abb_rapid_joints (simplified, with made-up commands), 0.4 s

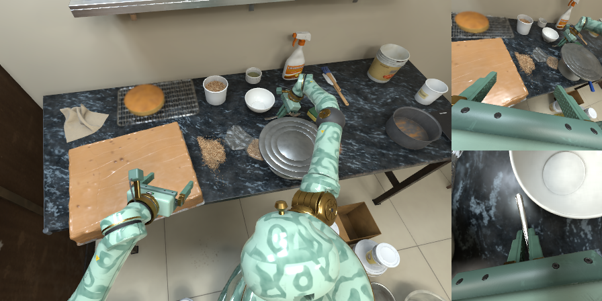R joints -35 104 3 42 -54 87 -125, 380 -719 896, 24 24 -94, 70 -71 0, 9. L joints 96 21 -52 110 109 -86 -135, 465 -61 1175, 24 -78 -58, -94 -34 7, 110. Torso joints 258. Camera 189 89 1779, 29 -46 -84, -83 -56 2
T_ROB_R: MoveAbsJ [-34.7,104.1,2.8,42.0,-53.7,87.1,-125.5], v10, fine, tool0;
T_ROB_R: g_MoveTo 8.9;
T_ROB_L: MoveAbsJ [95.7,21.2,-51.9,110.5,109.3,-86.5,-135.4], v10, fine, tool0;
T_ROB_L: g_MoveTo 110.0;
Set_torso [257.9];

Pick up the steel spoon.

T_ROB_R: MoveAbsJ [-30.8,104.2,0.6,42.7,-55.5,88.1,-124.9], v40, fine, tool0;
T_ROB_R: g_MoveTo 6.0;
T_ROB_L: MoveAbsJ [95.7,21.3,-51.9,110.6,109.3,-86.5,-135.3], v10, fine, tool0;
